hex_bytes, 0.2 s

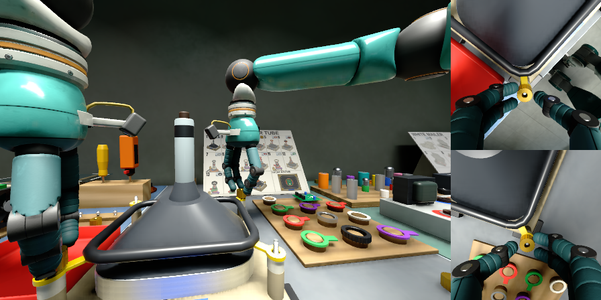R 37 91 331, 0 100 -1, -50 1 87, 20, tips 0 -19 145, 12 18 146, -12 18 146. L -162 92 135, 0 100 0, 70 0 -72, 20, tips 0 19 145, 12 -18 146, -12 -18 146. Base. Head -7 2. Camera 197, 0 4 100, 100 0 0

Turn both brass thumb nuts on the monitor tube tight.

7EE8008048007F72C1D728008008008008008008008008008107FD80180B8152ACD73800800800800800800800800800800800800800800
